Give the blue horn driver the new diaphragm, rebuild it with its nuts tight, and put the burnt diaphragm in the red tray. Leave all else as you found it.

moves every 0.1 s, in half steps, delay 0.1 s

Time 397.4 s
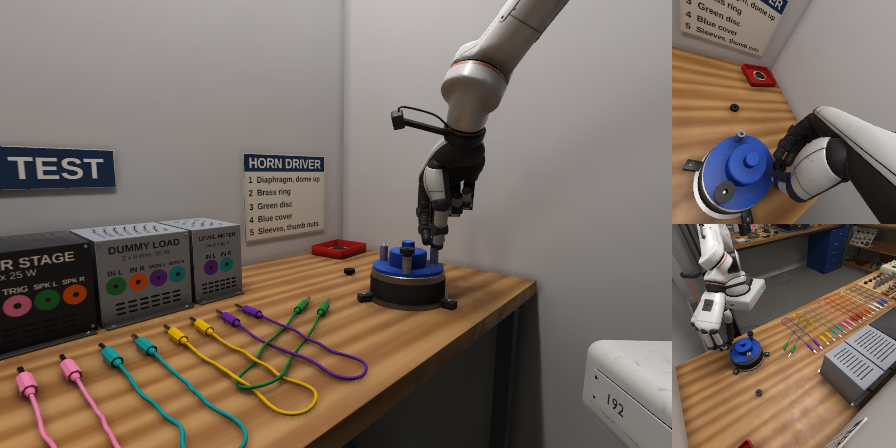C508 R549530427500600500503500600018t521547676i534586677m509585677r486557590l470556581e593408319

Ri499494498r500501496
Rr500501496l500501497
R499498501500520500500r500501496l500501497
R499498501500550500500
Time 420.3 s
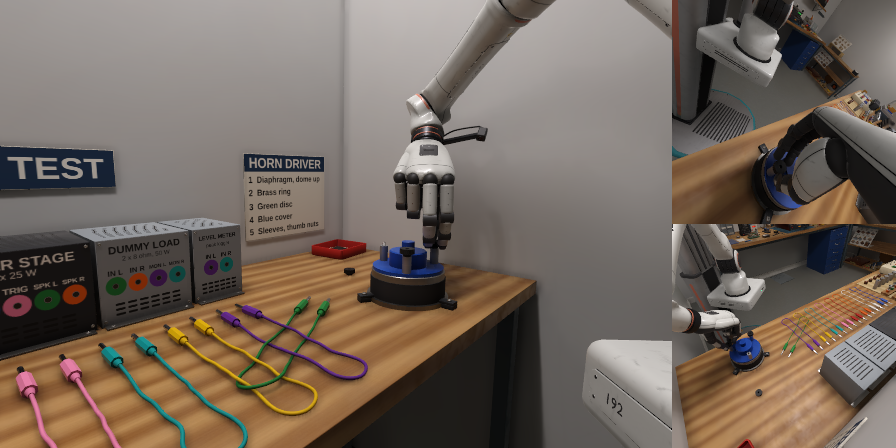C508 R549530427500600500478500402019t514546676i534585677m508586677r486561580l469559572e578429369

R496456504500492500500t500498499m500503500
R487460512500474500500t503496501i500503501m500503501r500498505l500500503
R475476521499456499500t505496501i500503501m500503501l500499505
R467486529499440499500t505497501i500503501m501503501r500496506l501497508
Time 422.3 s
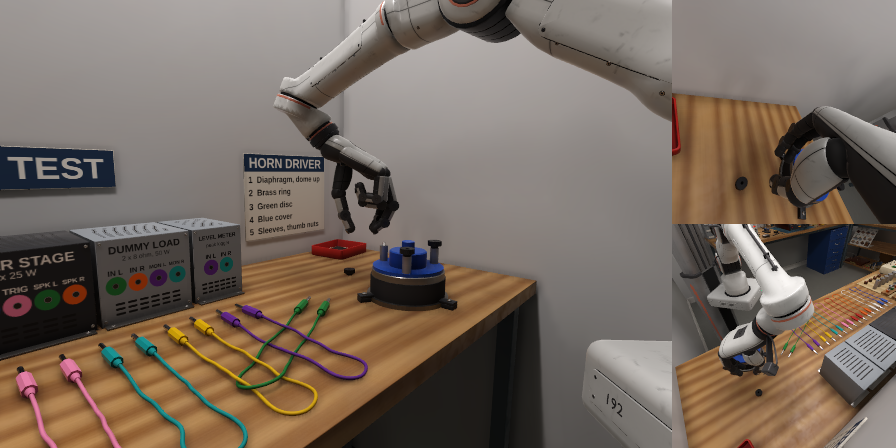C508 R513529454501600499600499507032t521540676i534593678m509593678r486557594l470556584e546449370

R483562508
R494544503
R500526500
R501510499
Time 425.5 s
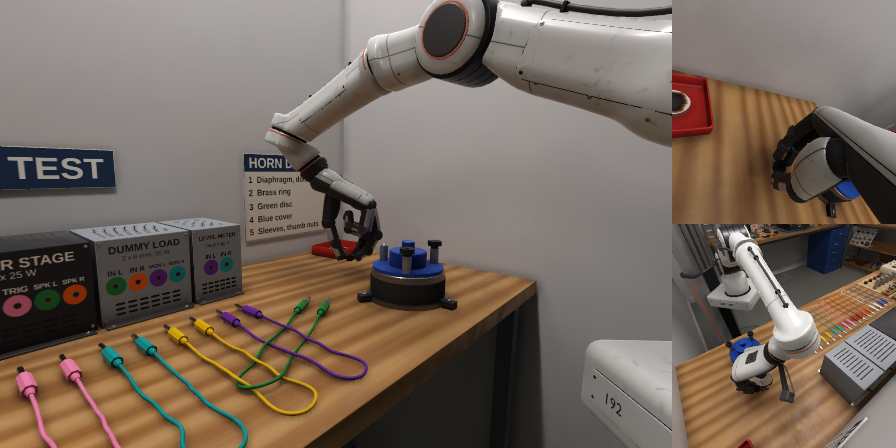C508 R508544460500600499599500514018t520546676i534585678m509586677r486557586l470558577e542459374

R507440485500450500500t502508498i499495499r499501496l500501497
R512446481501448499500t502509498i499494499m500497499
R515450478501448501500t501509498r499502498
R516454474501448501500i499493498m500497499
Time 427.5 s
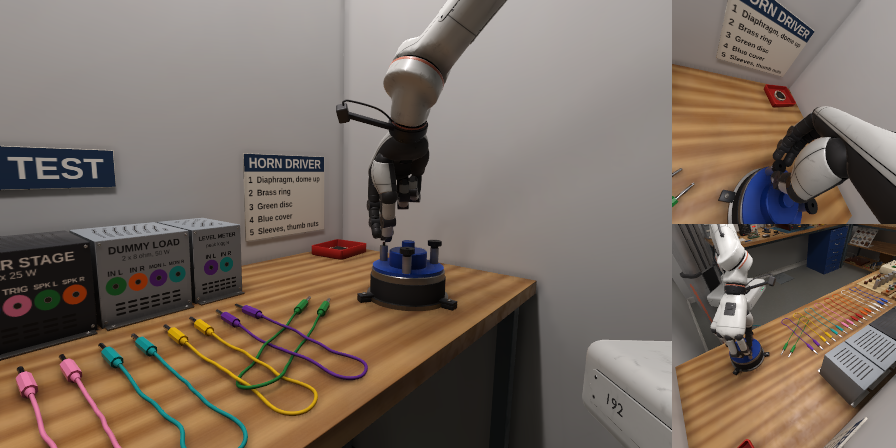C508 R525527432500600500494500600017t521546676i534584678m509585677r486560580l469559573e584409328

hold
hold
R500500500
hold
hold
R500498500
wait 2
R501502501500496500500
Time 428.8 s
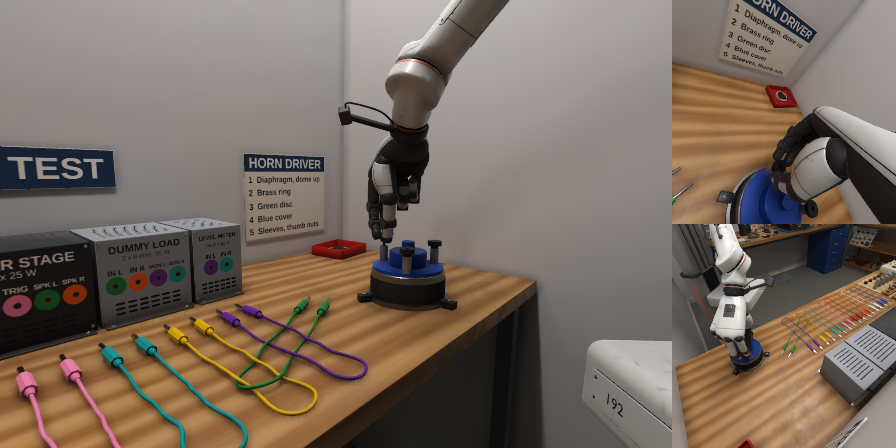C508 R525528433500600500491500600017t521546676i534584678m509585677r486560580l469559573e584410329

hold
hold
R500500500500534500500t503510497m500496498r499501499
R500500500500566500500t503511497i498493498
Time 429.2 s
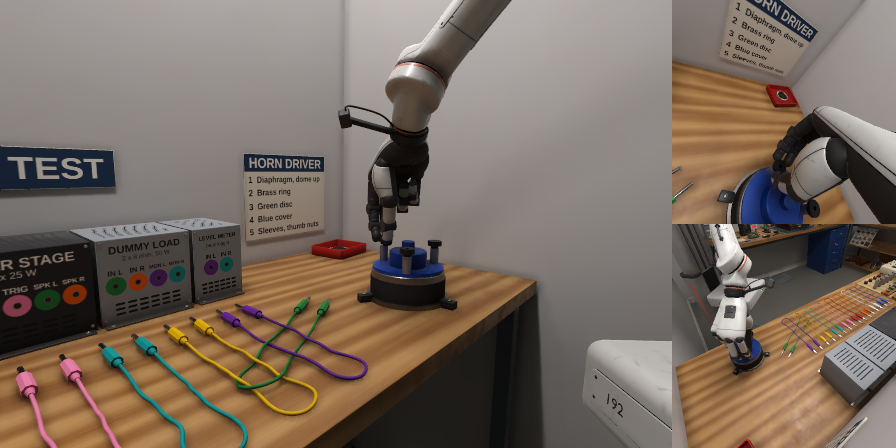C508 R525529432500600500491500600017t520546676i534584678m509585677r486560580l469559573e584410329

R500500500500580497500
R500500500500590497500
R500500500500594497500
R501500499499598499500t502512497
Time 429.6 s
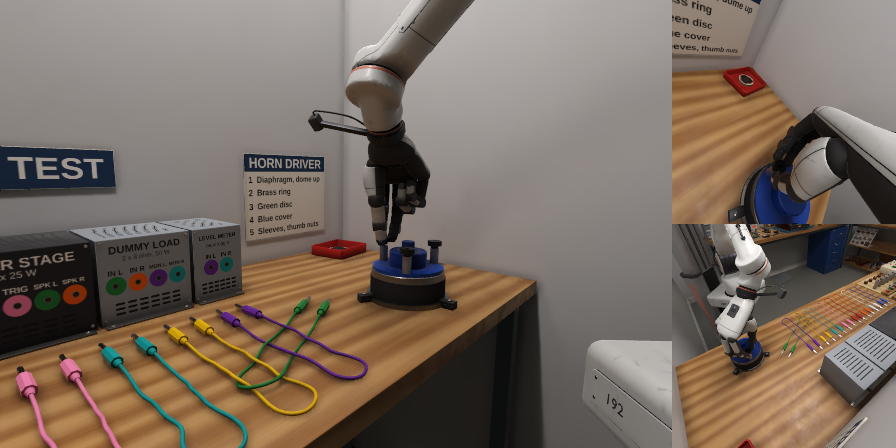C508 R525529432500600500539501592017t521546676i533584678m509584677r485561580l469559573e575413336

R501500499499606499500
R501500499499608499500
R501500499499608499500
R501500499499612499500
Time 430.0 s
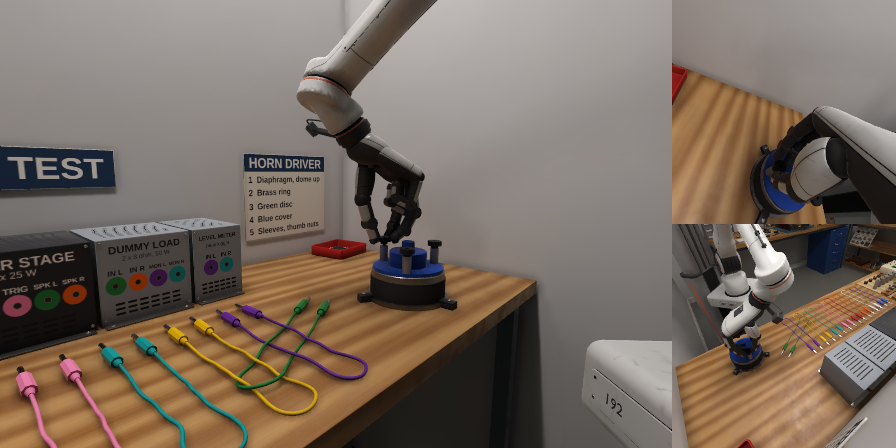C508 R525529432499600500592501540017t521546676i533584678m509584677r485561580l469559573e561423349

R501500499497614500500
R501500499496612501500
R501502499497612503500
R501502499499608501500
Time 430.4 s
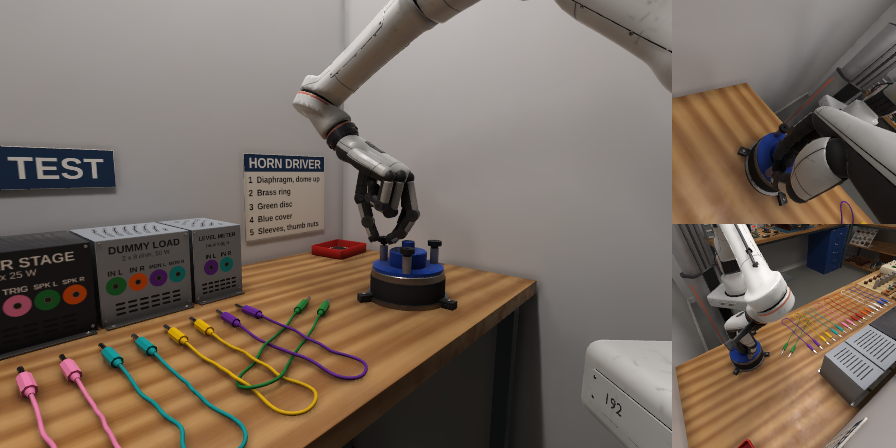C508 R525529432500600501586500449017t521546676i533584678m509584677r485561580l469559573e554437366

R503500497499606501500
R503500497500600503500
R503500497500596503500
R501500499498582504500
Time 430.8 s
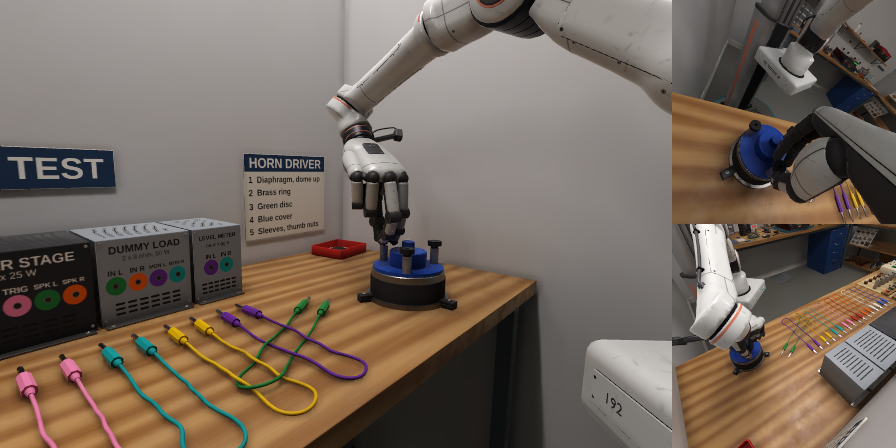C508 R525529432501600501525501403017t521546676i533583678m509584676r485561580l469559573e560443375

R501500499498546504500
hold
hold
Rt502511497i499494498
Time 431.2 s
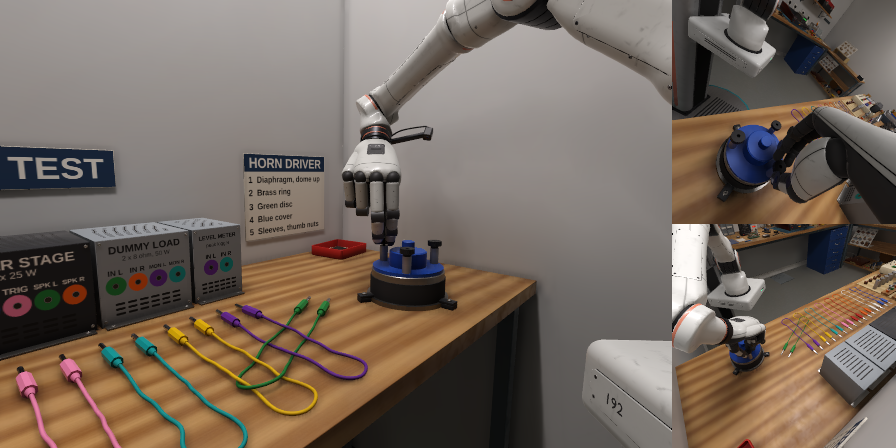C508 R525529432501600500486500401017t521546676i533583678m509584676r485561580l469559573e566440376

R501498499501492501500t501505499i500497499m500499500
R501498499500460500500t500499500i500501500m500501500l500500501
R501500499500428500500l500500501
R501500499500410500500t500498500i500502500m500502500l501500500
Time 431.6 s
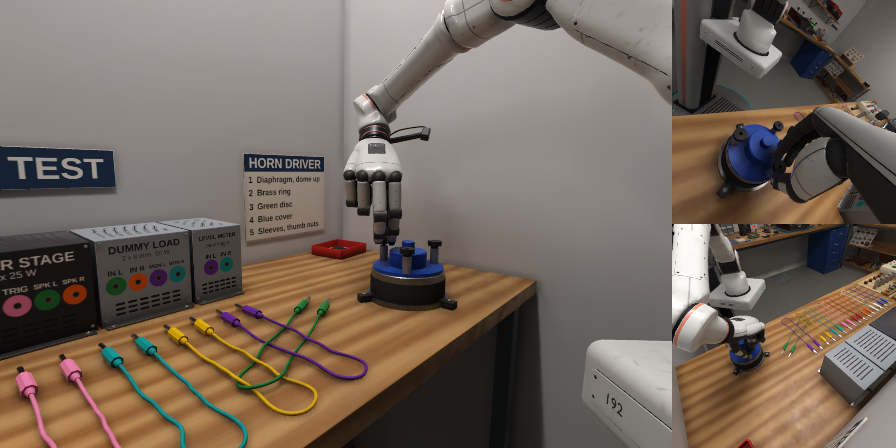C508 R525529432500600500493500400018t521545677i534584678m509585677r485561580l469559573e564441376

R500498497500398500500t500498500i500502500m500502500l501500500
R500498497500394497500t500496500i500504500m500504500
R500498497500390497500t500496500i500507500m500506501r500498506l500500503
R501498499500392497500t500498500r500498505l501497507
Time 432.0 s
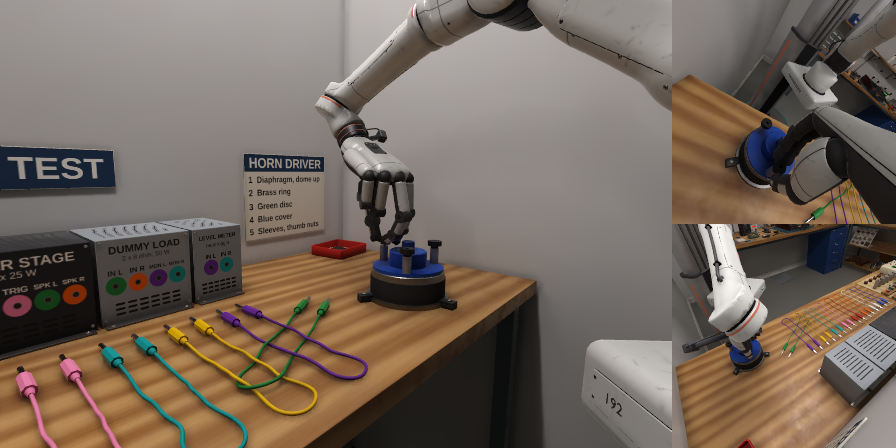C508 R525529432498600500559501419023t521543677i534586678m509587677r485561580l469559573e556441371

R501496499503390497500r501498509l501498504
R501496499503390497500t501500500m500503501l502497505
R500496497501392499500r500499507l501498504
R499496499500392500500r500499504
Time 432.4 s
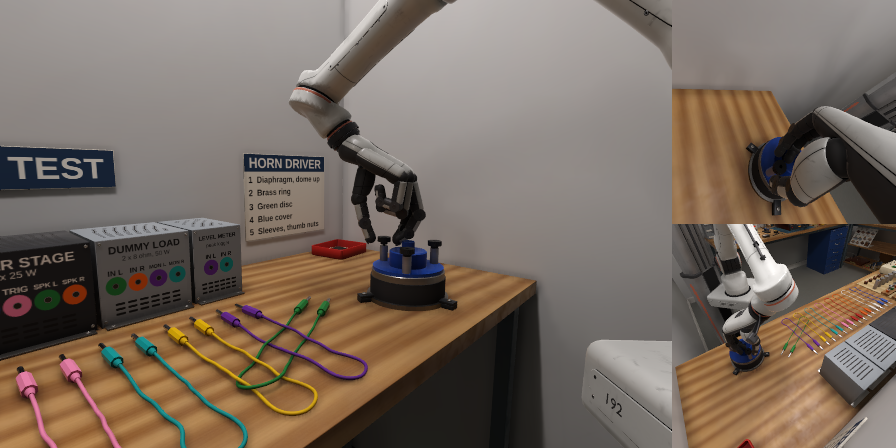C508 R525529432500600499600500499032t521540677i534593678m509593678r486558589l469556579e556429356

R500494497500390500500r500500503l500500502
R501494499503396500500l500501502
R502496496503402503500
R502498496501404501500
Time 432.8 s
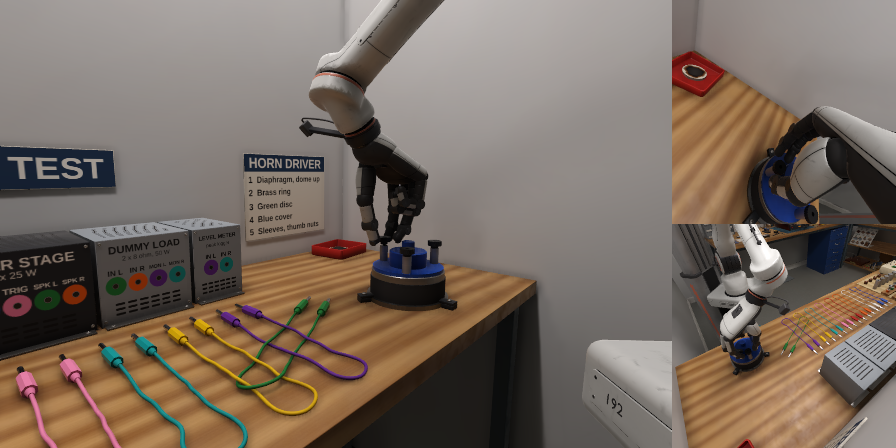C508 R525529433501600499570500572032t521540677i534593678m509593678r486557593l470555583e568416341

R502498496501412501500
R500496497501418504500
R500496497501436504500
R501496499503466503500
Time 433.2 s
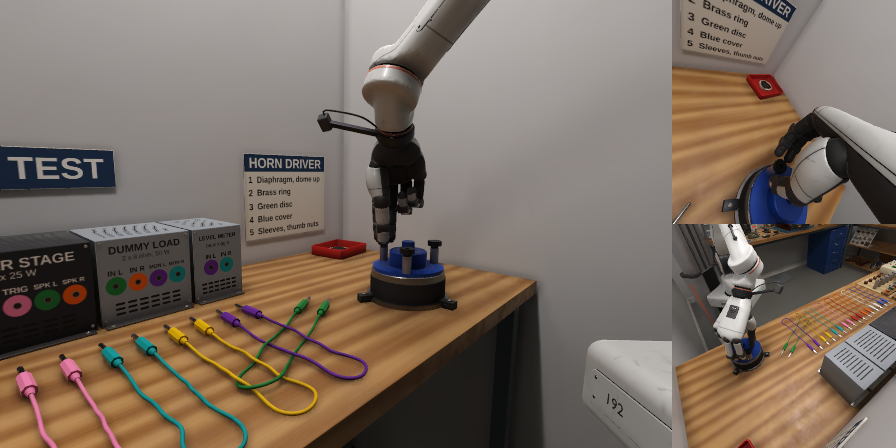C508 R525529432501600499509501600033t521540677i534593678m509593678r486558593l469556584e581410331

hold
hold
Rt500502500i500498500m500498500
Rt500505500i500494500m500493500
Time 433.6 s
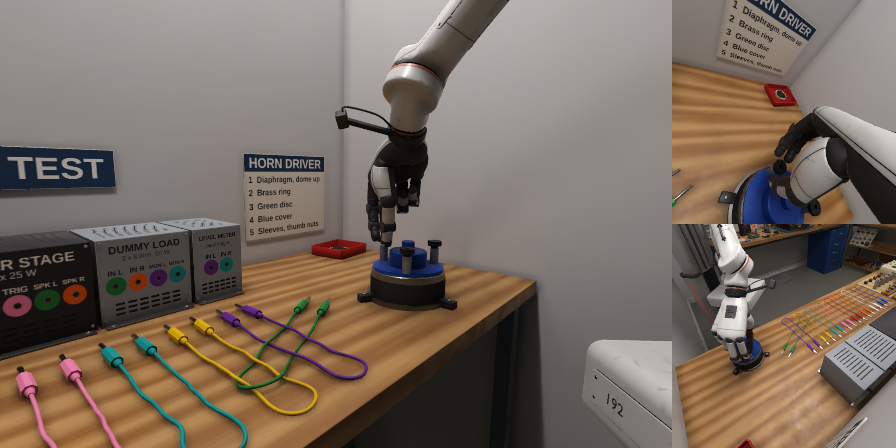C508 R525529432501600500494500600033t521540677i534593678m509593678r486558593l469556584e583410330

Rt500505500m500495500
Rt500505500i500494500m500495500
Rt500505500i500495500m500495500
R501498499500498500500t500500499i500499500m500499500
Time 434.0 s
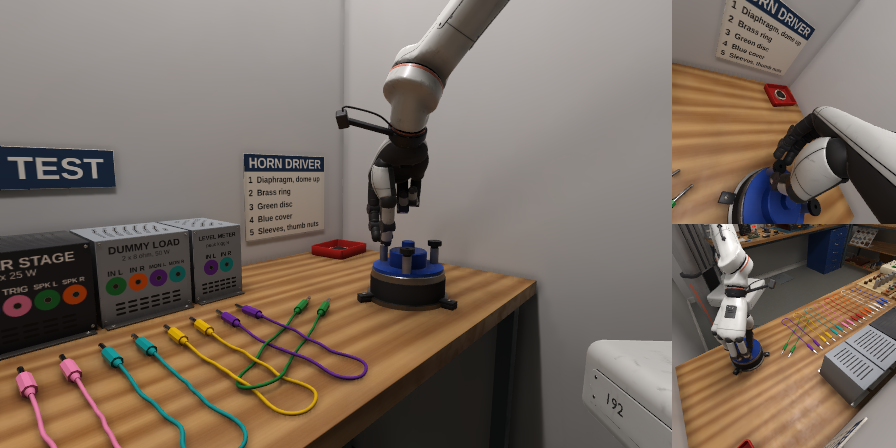C508 R525529432500600500494500600022t522544677i534587678m509588678r486558593l469556584e583410330

Rt500505499i499498499m500499499r500500499
Rt501511497i499495498m500496498r500500496l501501497
Rt501515496i499493497m499494497l501501496
R500498500r500500496
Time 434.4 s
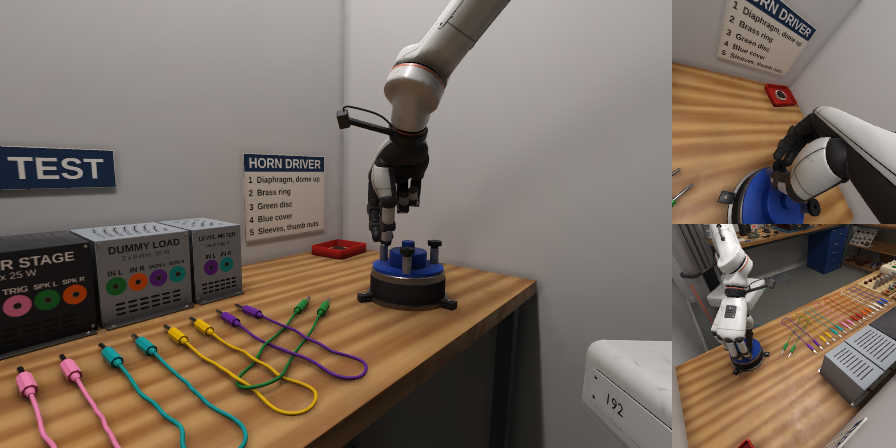C508 R525529432500600500493500600018t522546677i533585678m509586678r486558592l470556583e584410329

Rt501514496i499492498m500493497r500500496l501501497
Rr500500496l501501497
R500498500500502500500r499501496l500501497
R500498500500530500500r499501496l500501497
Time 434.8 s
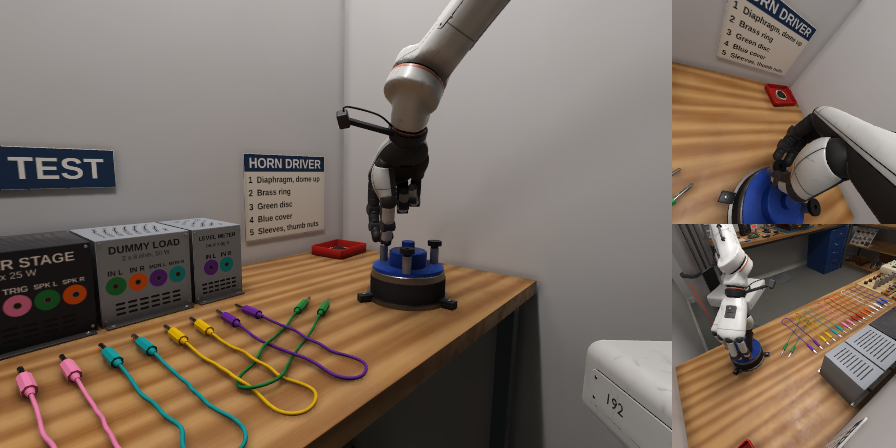C508 R525529432500600500493500600017t522547676i534584678m509585677r486558587l470557578e583410330

R500498500500564500500
R500498500501582499500m499494498r500501496l500501497
R500498500501592499500
R500498500500596497500t502515496r500501497l500501497
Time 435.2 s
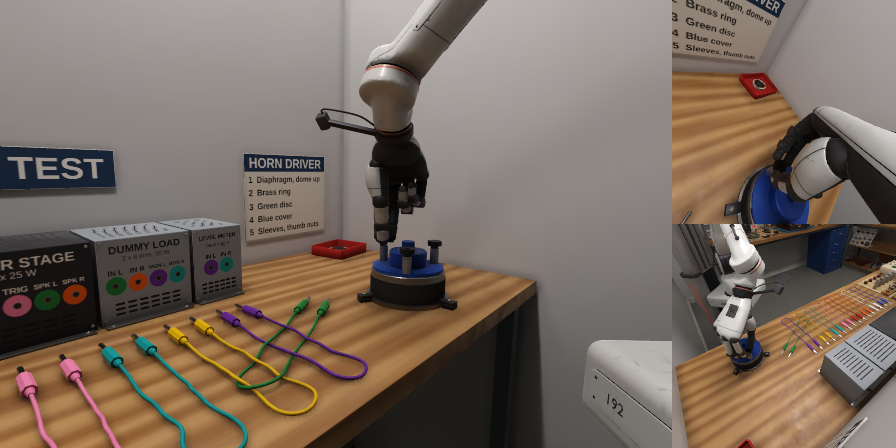C508 R525529432499600500532500595017t521547676i534584678m509585677r486558583l469559575e578411333

R500498500499598499500r500502498
R501498501499602499500
R503498500499608499500
R503500500499610499500
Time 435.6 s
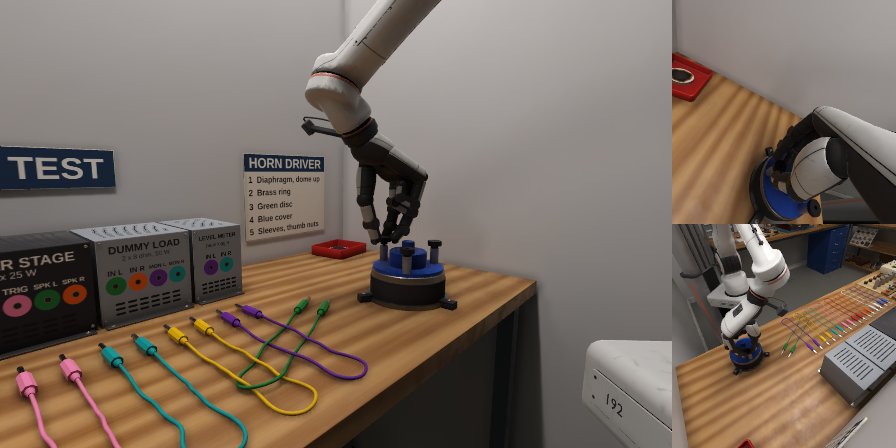C508 R525529432499600501588501548017t521546677i534583678m509585678r486560579l469560572e564420345

R503500500499610499500
R503498500497612500500
R504500499497612500500
R503500497499608501500
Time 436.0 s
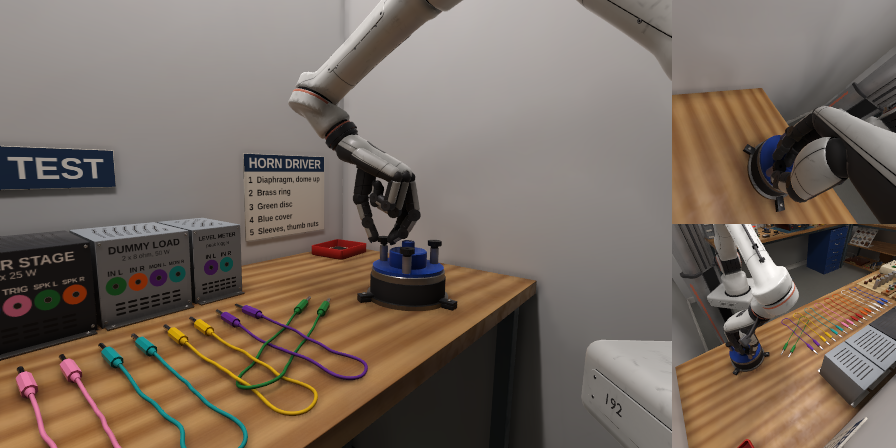C508 R525529432500600501597500477016t521547677i534584678m509585678r486561579l469560572e554435362

R503500497499608501500
R503498497499606501500
R503498497499602501500
R503498497500598503500
